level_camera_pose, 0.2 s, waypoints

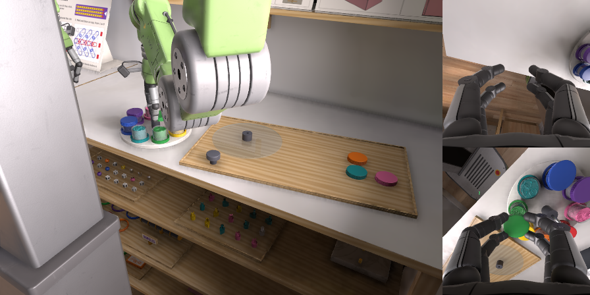R -158 384 810, 1 100 -1, -36 1 93, 24, tips 19 -19 145, 18 20 145, -18 22 145, -18 -22 146. L -463 343 950, 0 100 0, 96 0 -29, 40, tips 18 28 147, 18 -28 147, -18 -28 146, -18 28 147. Base. Camera 1277, 0 52 86, 100 -1 0
R460596453501600499464501593024t500500500i500500500m500500500r500500500 L384586487500600500596500471040t500500500i500500500m500500500r500500500 B500500500

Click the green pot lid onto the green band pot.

R459600453500600500461500592008t499519492i502472488m502469486r502532485 Lr500501500
